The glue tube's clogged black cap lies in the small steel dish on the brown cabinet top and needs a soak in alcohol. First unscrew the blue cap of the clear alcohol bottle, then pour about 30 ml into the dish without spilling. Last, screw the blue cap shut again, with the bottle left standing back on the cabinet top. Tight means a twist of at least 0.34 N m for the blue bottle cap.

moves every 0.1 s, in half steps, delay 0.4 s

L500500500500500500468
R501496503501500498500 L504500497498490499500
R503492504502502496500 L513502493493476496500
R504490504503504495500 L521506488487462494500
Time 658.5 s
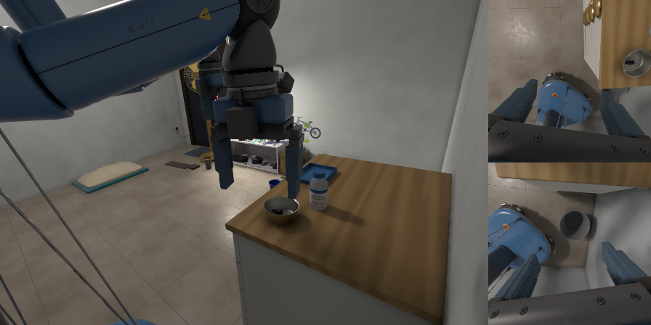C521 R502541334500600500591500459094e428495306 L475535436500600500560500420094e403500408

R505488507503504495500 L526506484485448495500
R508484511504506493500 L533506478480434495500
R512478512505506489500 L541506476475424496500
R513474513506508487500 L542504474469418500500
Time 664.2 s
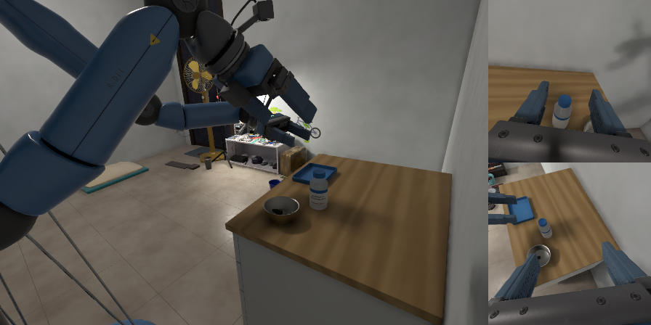C521 R517522361562571534561485422094e426529311 L534550418564526427425500434062e427519424

R500540500e498540499 L500542500e500540500
R500538500e500540500 L499538502e500540500
R500538500e500540500 L499536502e500540500
R498538499e498540499 L500538500e500540500
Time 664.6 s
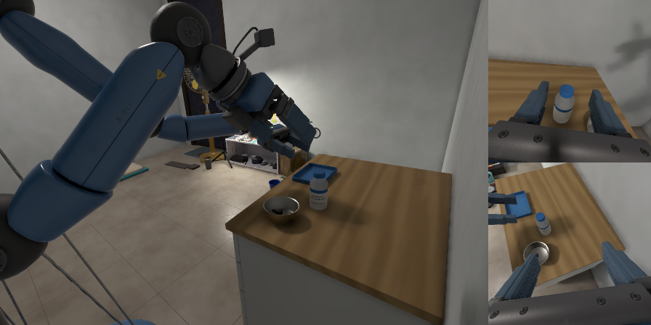C521 R517531361562571534561485422094e426538311 L534558418564526427425500434062e427528424

R498538499e500540500 L500538500e500540500
R500538500e500540500 L500538500e498542499
R500534500e502540501 L498534499e498542499
R500528500e505536503 L498528499e496542498
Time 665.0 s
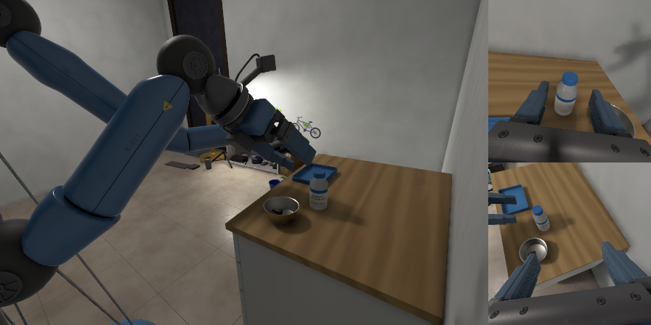C521 R517540361562571534561485422094e426547311 L534567418564526427425500434062e427537424

R500518500e504526502 L500518500e498528499
R500508500e500512500 L500508500e500512500
R498502499
hold
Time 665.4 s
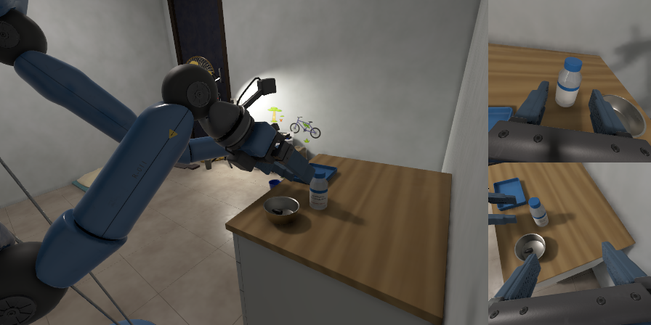C521 R517548361562571534561485422094e426556311 L534575418564526427425500434062e427546424

hold
L500502500
hold
L505504494
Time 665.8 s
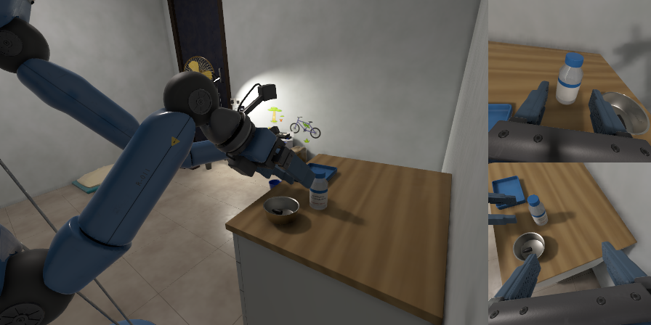C521 R517550361562571534561485422094e427559311 L534577418564526427425500434062e427550424

L512510486
R500500500 L521518472
L533524461
L541528453
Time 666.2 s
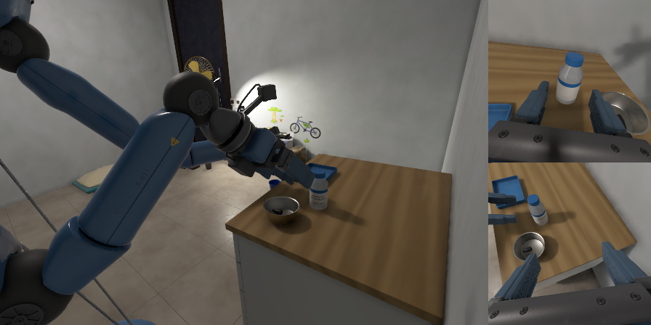C521 R517550361562571534561485422094e427559311 L534577418564526427425500434062e427550424

L540530451
L533524461
L523514471
L512506484
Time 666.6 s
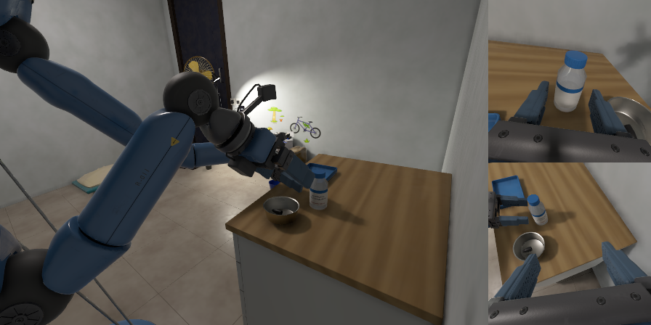C521 R517550361562571534561485422094e427559311 L540582411563525427425500434062e431547423

L505502494
hold
hold
R500500500500500500493 L499500502500500500493
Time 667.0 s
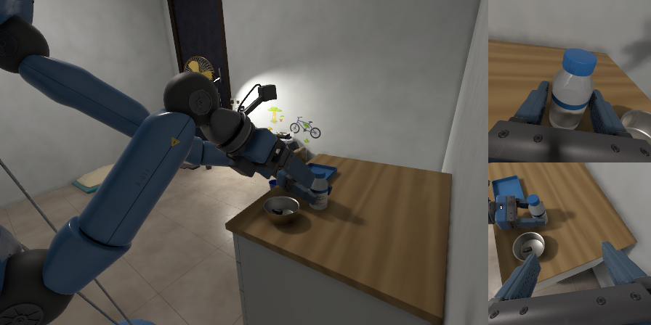C521 R517550361562571534561485422094e427559311 L547586403564526427425500434062e440540421

hold
hold
hold
L500498500500500500493
R498500499500500500493
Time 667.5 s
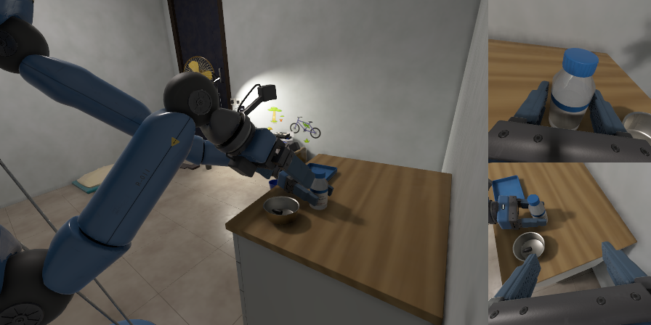C521 R517550361562571534561485422094e427559311 L547587403564526427425500434062e441539421

L501500498500500500493
R500500500500500500493
R500498500 L498498499
R500498500500500500493
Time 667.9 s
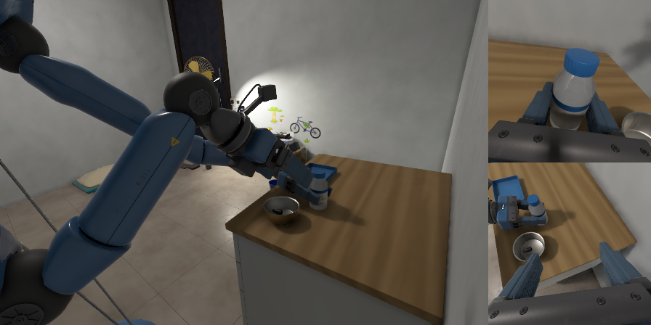C521 R517550361562571534561485422081e427559311 L547587403564526427425500434050e441539421

L500500500500500500493
R500500500500500500493 L500500500500500500504
hold
R498500499500500500495
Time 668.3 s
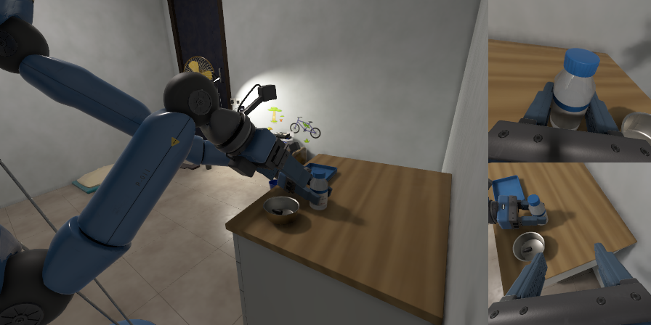C521 R517550361562571534561485422067e427559311 L547586403564526427425500434048e441539421

hold
hold
hold
R502496505 L500492500
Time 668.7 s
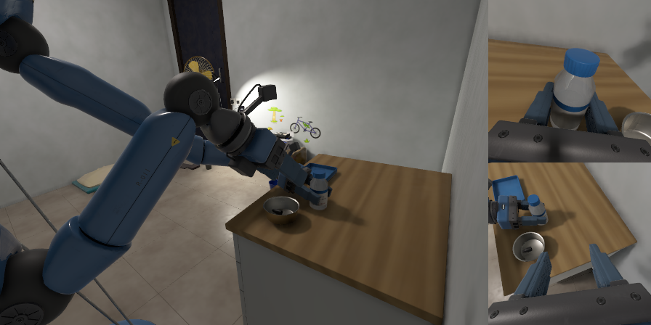C521 R517550361562571534561485422054e427559311 L547587403564526427425500434048e441539421

R506488514500498500500 L500482500
R512480526 L500470500
R516474535499496502500 L498456499
R520468546498494504500 L496446500500498500500
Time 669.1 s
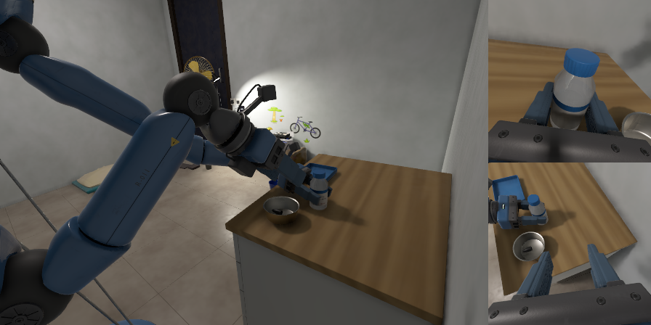C521 R517550361562571534561485422054e427559311 L547586403564526427425500434048e441539421

R523462556498492504500 L490444497500496500500
R524462563495492506500 L476454490498488499500
R523468565493492510500 L459470484498480499500
R521478566490492515500 L445484480498474499500
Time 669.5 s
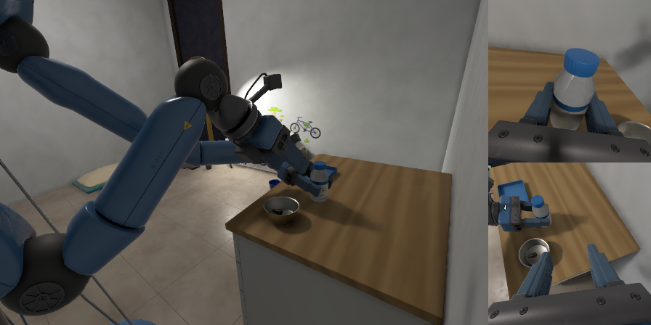C521 R520545368560572535563485423054e431556315 L547579403564526428425500434048e437543419

R518490572484492523500 L437490478501468498500
R509506567479492530500 L440494477501470498500
R498522553476494535500 L453496483498478499500
R490532542473494536500 L464498487498482499500
